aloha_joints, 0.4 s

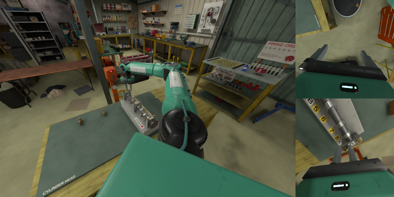R joints 94 77 -100 72 -87 84 -133, 549 -687 180, 0 0 -100, 79 61 0, 22. L joints 159 55 -114 110 -43 110 -91, 377 296 575, -1 0 -100, -57 82 1, 110. Torso joints 722. Base. Head -66 38. Camera 90 -80 665, 32 -71 -62, -91 -41 0
[2.776, 0.967, -1.997, 1.919, -0.749, 1.919, -1.587, 1.00, 1.636, 1.341, -1.742, 1.258, -1.520, 1.471, -2.315, 0.20, 0.722, 0.000, 0.000, 0.000, -1.144, 0.668]

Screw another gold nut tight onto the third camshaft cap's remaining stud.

[2.774, 0.966, -1.996, 1.917, -0.750, 1.919, -1.587, 1.00, 1.670, 1.336, -1.792, 1.252, -1.506, 1.460, -2.627, 0.00, 0.722, 0.000, 0.000, 0.000, -1.142, 0.668]
